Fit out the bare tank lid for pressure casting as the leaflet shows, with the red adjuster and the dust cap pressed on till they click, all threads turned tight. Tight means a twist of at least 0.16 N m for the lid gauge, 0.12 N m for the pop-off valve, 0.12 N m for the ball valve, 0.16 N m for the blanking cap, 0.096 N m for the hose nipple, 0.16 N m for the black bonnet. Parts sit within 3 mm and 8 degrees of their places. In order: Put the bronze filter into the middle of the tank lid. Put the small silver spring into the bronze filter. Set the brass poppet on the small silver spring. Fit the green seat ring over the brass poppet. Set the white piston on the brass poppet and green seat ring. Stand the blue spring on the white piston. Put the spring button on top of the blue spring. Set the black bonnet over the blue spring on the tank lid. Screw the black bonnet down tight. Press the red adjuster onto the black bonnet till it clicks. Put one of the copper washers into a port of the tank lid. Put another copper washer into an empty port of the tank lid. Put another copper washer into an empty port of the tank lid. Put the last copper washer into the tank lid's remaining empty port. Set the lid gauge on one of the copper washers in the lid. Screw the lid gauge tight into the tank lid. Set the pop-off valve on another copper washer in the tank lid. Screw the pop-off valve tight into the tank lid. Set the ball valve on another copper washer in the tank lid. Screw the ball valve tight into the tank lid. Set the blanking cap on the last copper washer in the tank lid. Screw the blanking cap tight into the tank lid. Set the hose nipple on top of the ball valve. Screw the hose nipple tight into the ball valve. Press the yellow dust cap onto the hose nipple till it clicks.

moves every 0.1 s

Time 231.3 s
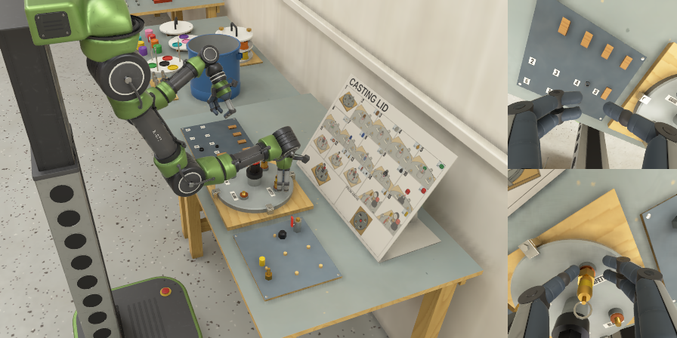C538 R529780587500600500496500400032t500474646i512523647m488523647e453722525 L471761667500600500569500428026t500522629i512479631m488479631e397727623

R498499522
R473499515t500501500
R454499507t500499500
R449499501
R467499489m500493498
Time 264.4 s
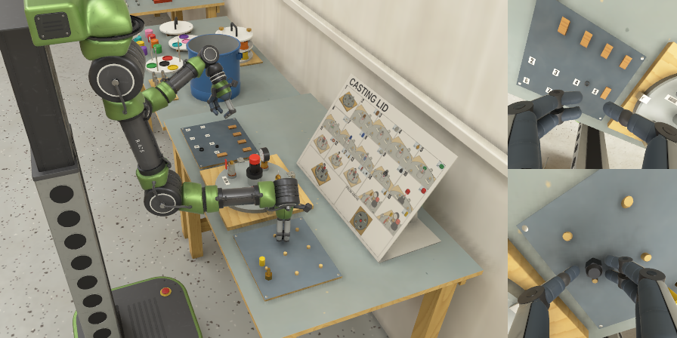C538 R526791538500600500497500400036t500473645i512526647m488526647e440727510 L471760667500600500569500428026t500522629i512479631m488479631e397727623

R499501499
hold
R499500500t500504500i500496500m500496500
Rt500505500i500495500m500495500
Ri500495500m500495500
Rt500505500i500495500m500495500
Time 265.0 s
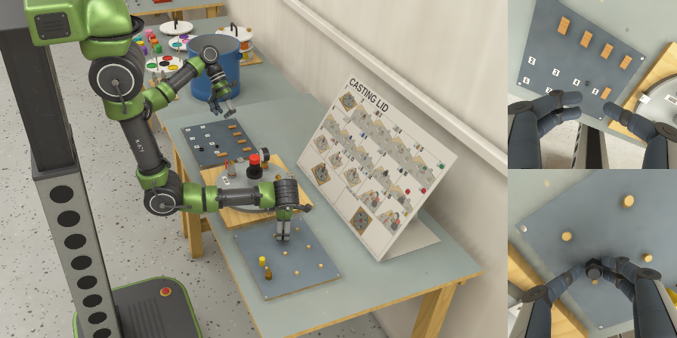C538 R526792538500600500497500400027t500478645i512521647m488521647e440727510 L471760667500600500569500428026t500522629i512479631m488479631e397727623

Rt500505500i500495500m500495500
Rt500505500i500495500m500495500
Rt500505500i500495500m500495500
Rt500499500i500499500m500498500
Rt500505498i500495498m500496498
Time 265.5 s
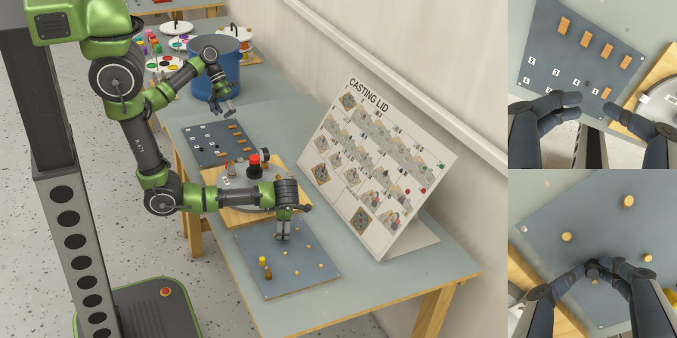C538 R526792538500600500497500400019t500481646i512518647m488517647e440727510 L471760667500600500569500428026t500522629i512479631m488479631e397727623

Rt500511495i500491496m500492496
Rt500516493i500488495m500489495
Rt500515494i500489496m500491497
hold
Rt500513495i500488496
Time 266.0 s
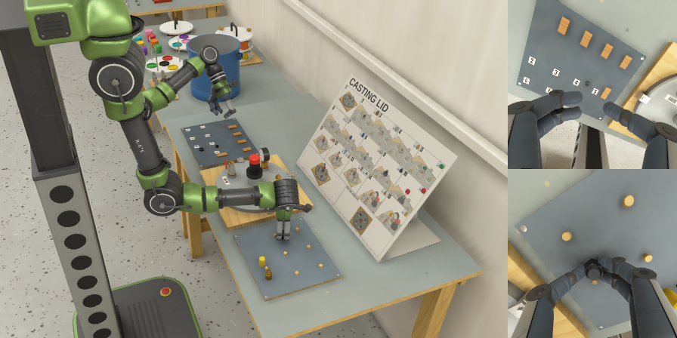C538 R526792538500600500497500400016t500484644i512517646m488515646e440727510 L471760667500600500569500428026t500522629i512479631m488479631e397727623

hold
hold
R499493500500499500500
R498486501500497500500
R494475507500492500500
R487469515500487500500
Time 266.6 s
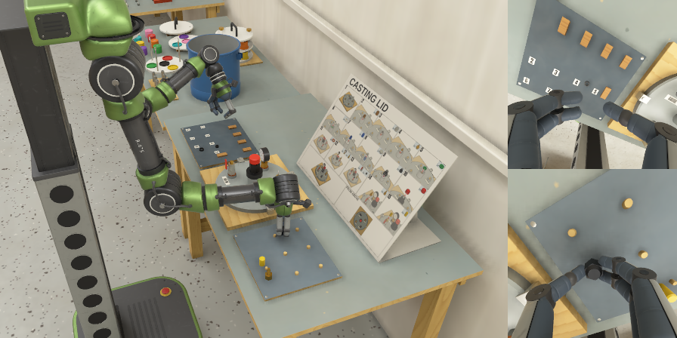C538 R525787540500600500502500400016t500484644i512517647m488515646e440727510 L471760667500600500569500428026t500522629i512479631m488479631e397727623

R478467526500482500500
R471470536500478500500
R465475543500476500500
R463480546500476500500
R461486547500476500500
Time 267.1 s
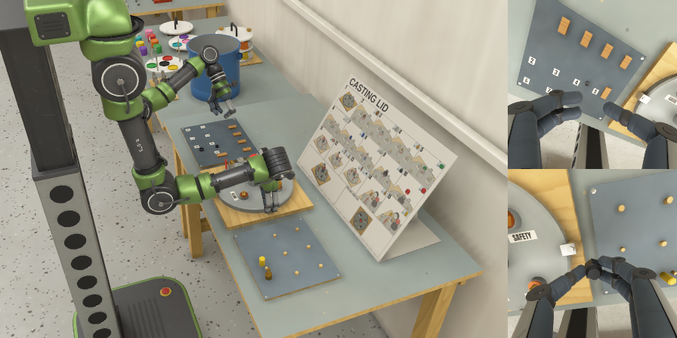C538 R512776555501600500534499406016t500484644i512517647m488515646e436728512 L471760667500600500569500428026t500522629i512479631m488479631e397727623

R461490548500476501500
R460495549500475501500
R462498548501476501500
R466504541501478501500
R473508532501483500500
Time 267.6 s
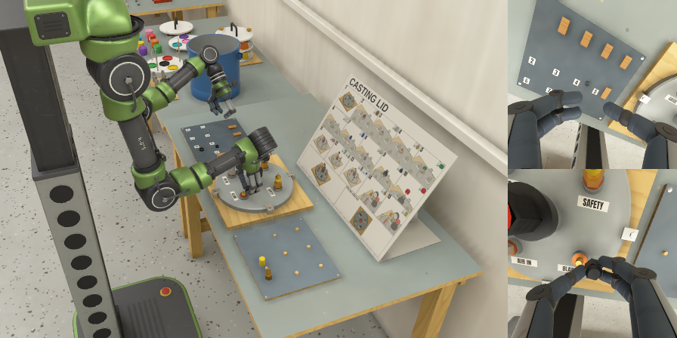C538 R497775575500600500564500423016t500484644i512517647m488515646e435728515 L471760667500600500569500428026t500522629i512479631m488479631e397727623

R483508519500489500500
hold
hold
R499500500
hold
R499499500501500500500
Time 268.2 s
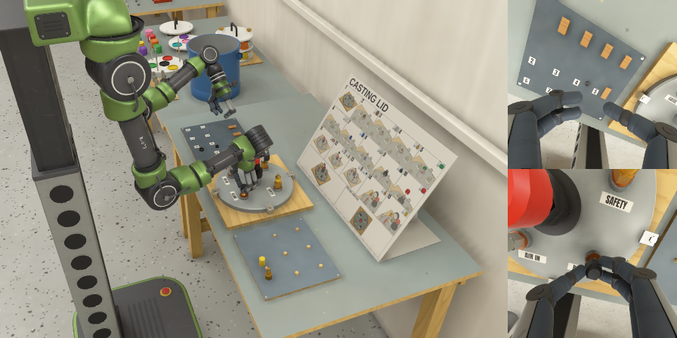C538 R494777578500600500569499427016t500484644i512517647m488515646e435727516 L471760667500600500569500428026t500522629i512479631m488479631e397727623

R499499499
hold
hold
hold
R500503499
R500506499t500512496i500487495
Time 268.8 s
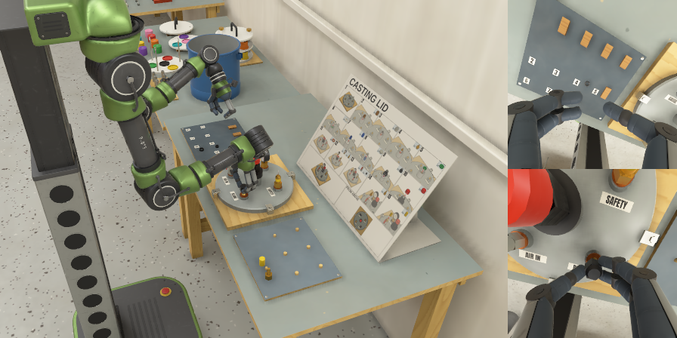C538 R493777578500600500569500427016t500484644i512517647m488515646e435728516 L471760667500600500569500428026t500522629i512479631m488479631e397727623

R500508499
R500508499
hold
R499503499
hold
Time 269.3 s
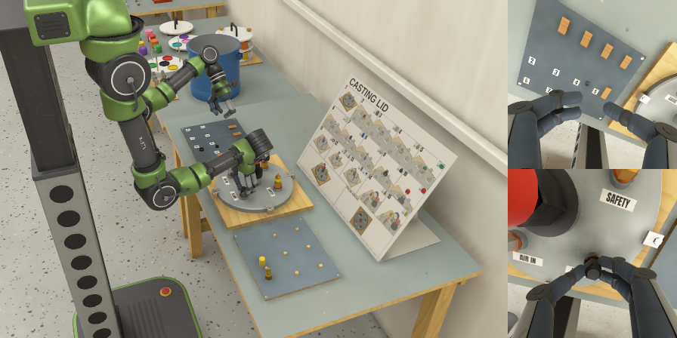C538 R494779578500600500569500427016t500483645i512517646m488515646e435728516 L471760667500600500569500428026t500522629i512479631m488479631e397727623

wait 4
R499499499
hold
hold
hold
R499500500t500508497i500492497m500495498
Rt500501500i500499500m500499500
R500501500t500499500i500501500m500501500
Rt500497500i500502500m500502500
Rt500496500i500503500m500504500
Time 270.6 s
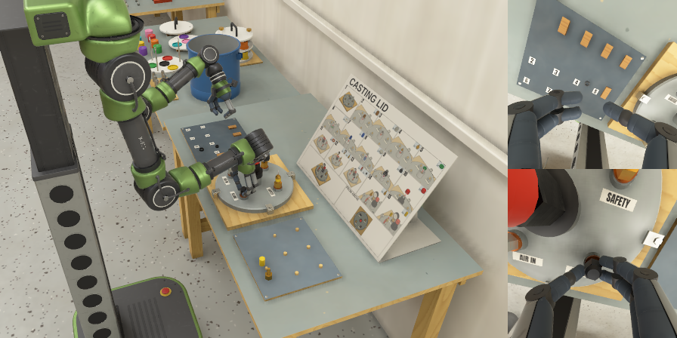C538 R494780578500600500569500427019t500481645i512519647m488516646e435728516 L471760667500600500569500428026t500522629i512479631m488479631e397727623

Rt500496500i500504500m500504500
Rm500504500
R499499499
R502498501m500502500
R509497507t500499500m500502500
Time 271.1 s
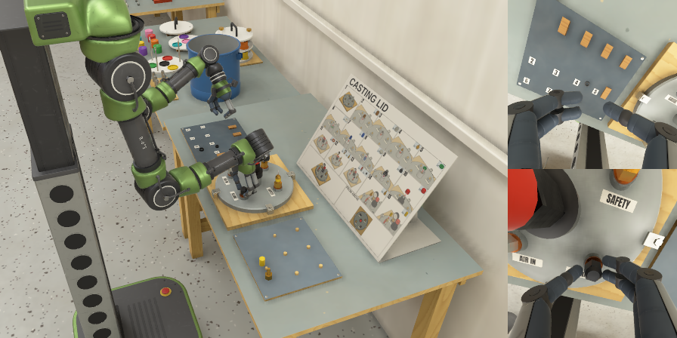C538 R494780579500600500569500427028t500478645i512522647m488521646e435727516 L471760667500600500569500428026t500522629i512479631m488479631e397727623

R514496514
R513496522t500499500
R503498518
R487499501
R472499481500500500500
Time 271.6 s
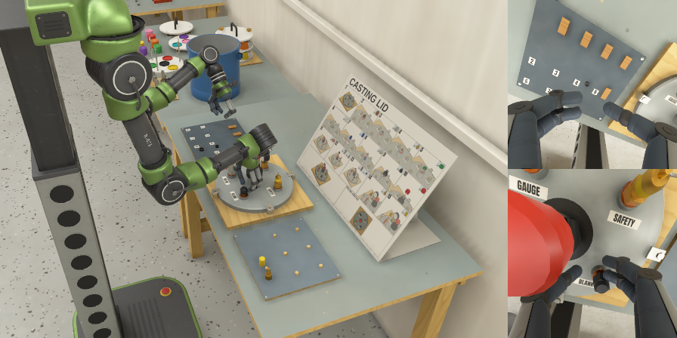C538 R496779584501600500569500427030t500476645i512523647m488525647e439726520 L471761667500600500569500428026t500522629i512479631m488479631e397727623

R463499468
R467500464
R491500470m500494499
R514500481i500494499m500498500
R527500498
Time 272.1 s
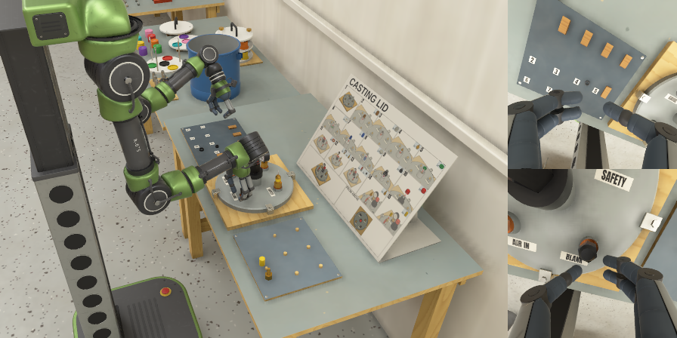C538 R491779572500600500569500427030t500476645i512523647m488523646e430728512 L471760667500600500569500428026t500522629i512479631m488479631e397727623

R529500511i500499500
R526500519
R522499524
R511500530t500507499
R495499527t500506499
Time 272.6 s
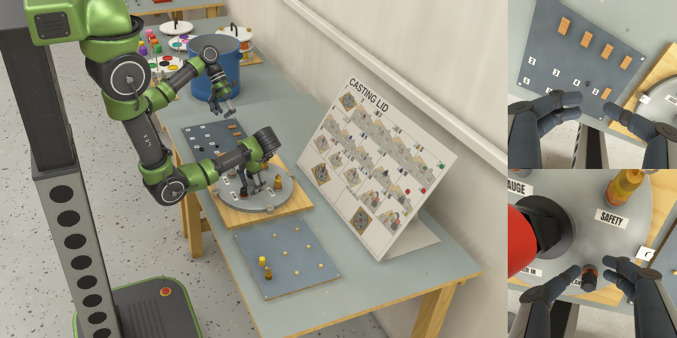C538 R499779582500600500569500427030t500476645i512523647m488523646e440726519 L471760667500600500569500428026t500522629i512479631m488479631e397727623

R478499508t500502500
R467499485
R461499469t500499500
R467500465
R492500470m500495499
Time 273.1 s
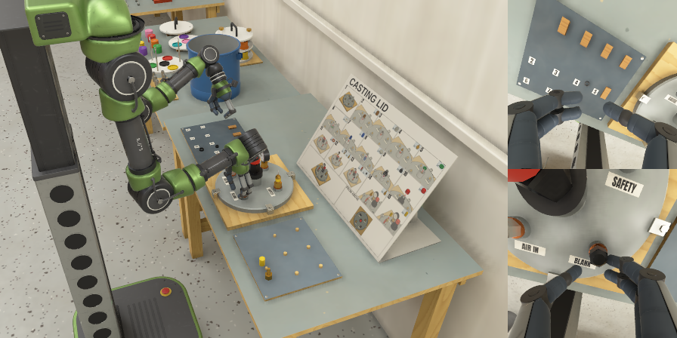C538 R488779575500600500569500427032t500476645i512526647m488524647e431728513 L471760667500600500569500428026t500522629i512479631m488479631e397727623

R515500482
R528500498
R528500511
R526500519
R522499525
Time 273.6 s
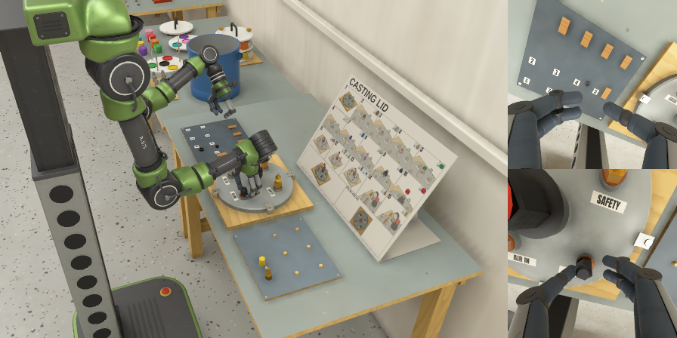C538 R497779577500600500569500428036t500470646i512523647m488523647e436727516 L471760667500600500569500428026t500522629i512479631m488479631e397727623

R511500531t500508499
R495500527t500507499
R478499507t500502500
R467499484
R461499469t500499500
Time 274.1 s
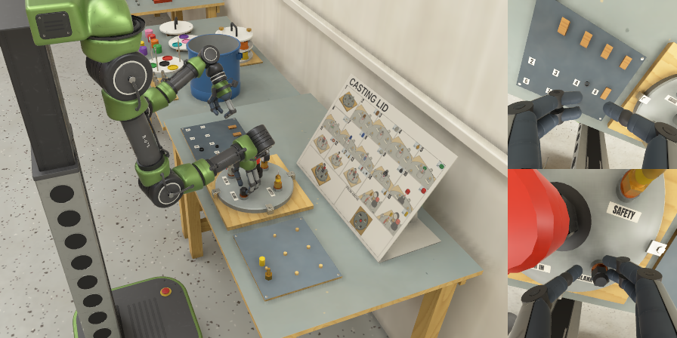C538 R493779581500600500569500427032t500477645i512523647m488528648e437727518 L471761667500600500569500428026t500522629i512479631m488479631e397727623

R467500466t500499500
R492500471m500495499
R515500482
R528500498m500499500
R528500511m500501500
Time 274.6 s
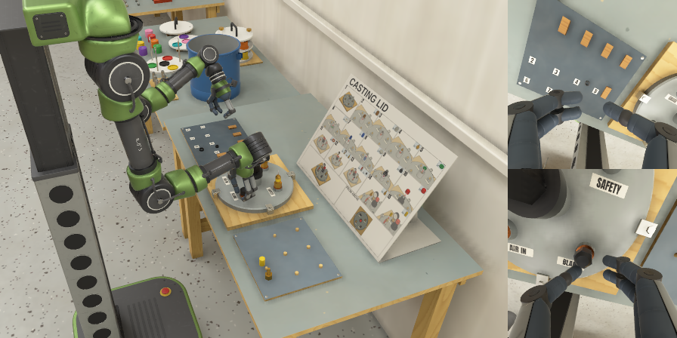C538 R494779573500600500569500427030t500475645i512523647m488522647e432728513 L471760667500600500569500428026t500522629i512479631m488479631e397727623

R526500518
R522499524m500501500
R511500530t500508499
R495499527t500507499
R478499508t500502500
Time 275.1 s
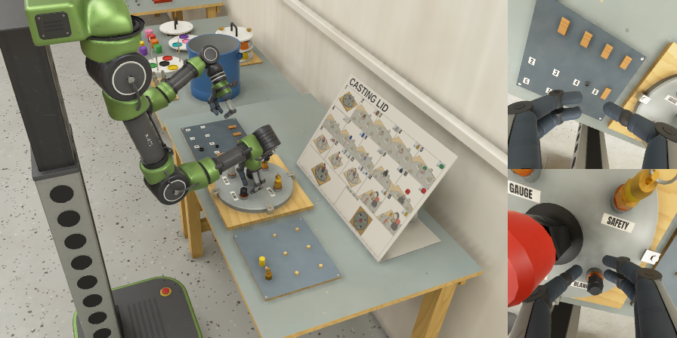C538 R498779584500600500569500427029t500477645i512523647m488523647e441726520 L471761667500600500569500428026t500522629i512479631m488479631e397727623

R467499485t500499500
R461499469
R467500465m500495499
R492500470m500494499
R515500482m500498500
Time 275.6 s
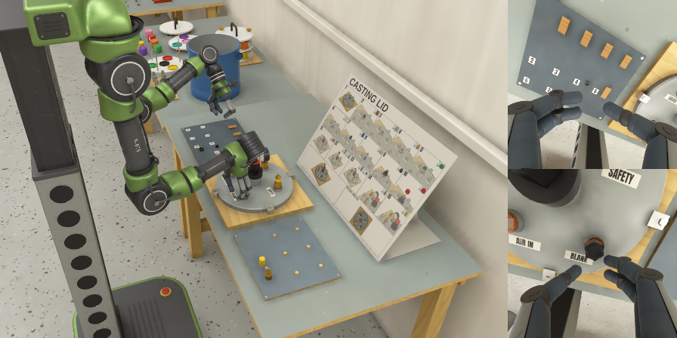C538 R489779573500600500569500427031t500476646i512524647m488523647e429728512 L471760667500600500569500428026t500522629i512479631m488479631e397727623

R528500498
R528500511
R526500519
R523499519
R516500512t500508499
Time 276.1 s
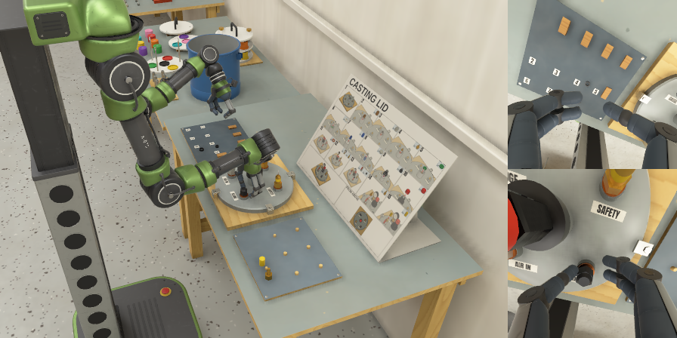C538 R499779578500600500569500428034t500472646i512523647m488523647e439727518 L471760667500600500569500428026t500522629i512479631m488479631e397727623

Rt500508499
R501499500t500503499
Rt500500499
Rt500498500
R499499501
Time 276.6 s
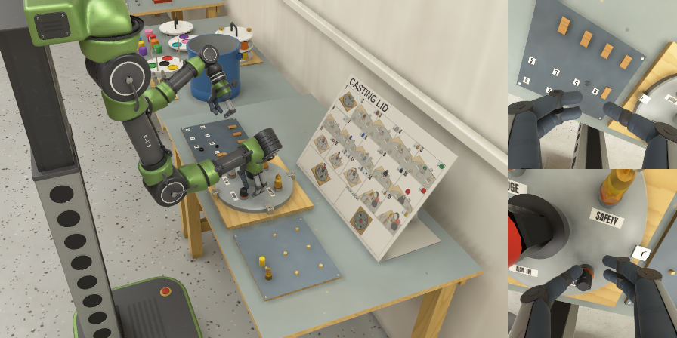C538 R500779579500600500569500427030t500476645i512523647m488523647e440726519 L471760667500600500569500428026t500522629i512479631m488479631e397727623

R497500512
R492500524
R482500516
R471500495
R463500474
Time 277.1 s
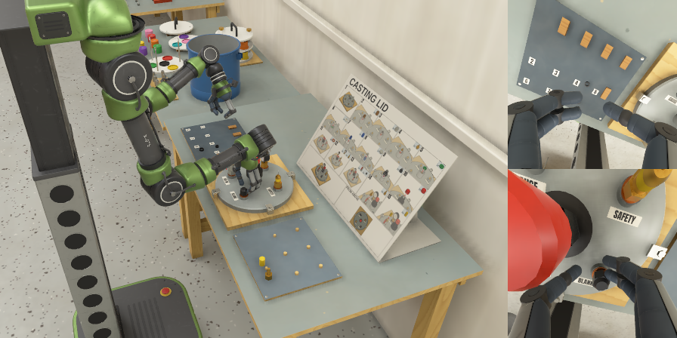C538 R495779583501600500569499427033t500476645i512523647m488528648e439727519 L471761667500600500569500428026t500522629i512479631m488479631e397727623

R461499465
R479499467m500493498
R504500474m500497499
R524500490i500496499
R529501506
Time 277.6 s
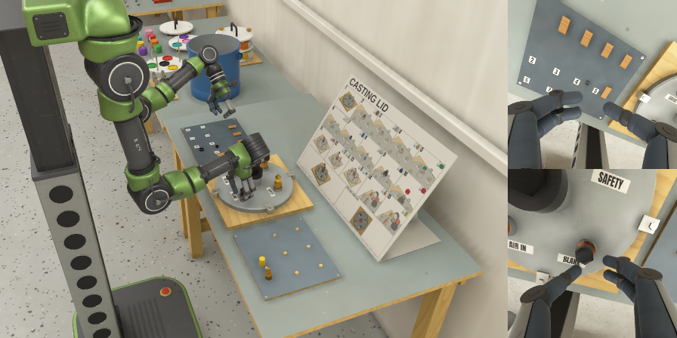C538 R492779573500600500569500427030t500476645i512523647m488523646e431728513 L471760667500600500569500428026t500522629i512479631m488479631e397727623

R527500516
R524499521
R517499527t500506499
R504500532t500508499
R486500518
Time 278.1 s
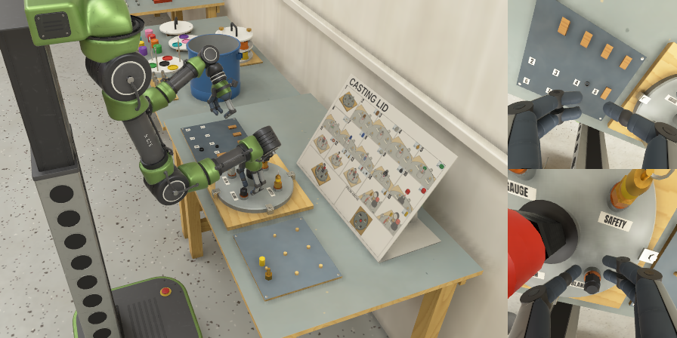C538 R499780584500600500569500427030t500476645i512523647m488523646e441726520 L471760667500600500569500428026t500522629i512479631m488479631e397727623

R472499496t500501500
R463499475t500499500
R461499466
R479500468m500493499
R504501474m500497500
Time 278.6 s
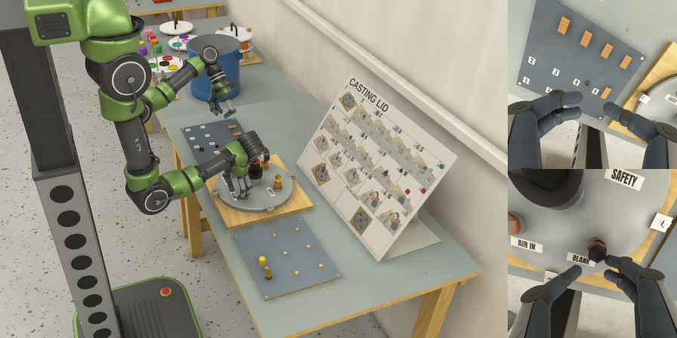C538 R488779574500600500569500427031t500476645i512525647m488523647e430728512 L471760667500600500569500428026t500522629i512479631m488479631e397727623

R524500490m500499500
R529500505i500499500
R527500516
R524499521
R517499527t500506499
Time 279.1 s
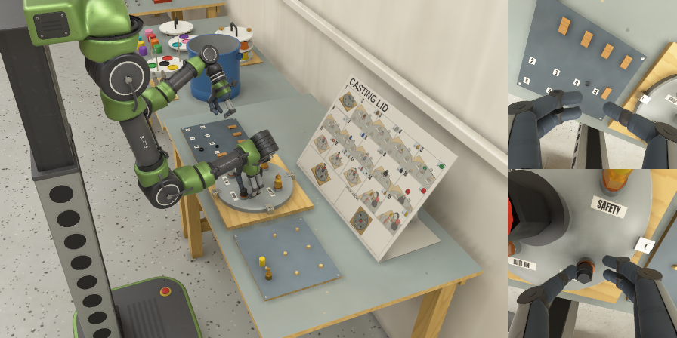C538 R498780578500600500569500428035t500471646i512523647m488523647e438727517 L471760667500600500569500428026t500522629i512479631m488479631e397727623

R504499532t500508499
R486500518t500504499
R472499496t500501500
R462500475t500499500
R461499466
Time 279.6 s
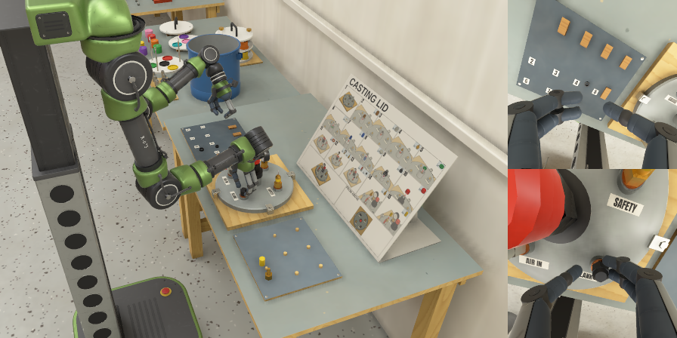C538 R492780580500600500569500427033t500476645i512525647m488527648e436727517 L471761667500600500569500428026t500522629i512479631m488479631e397727623

R479500468
R504500475
R524499490i500496499
R529500505
R527500516
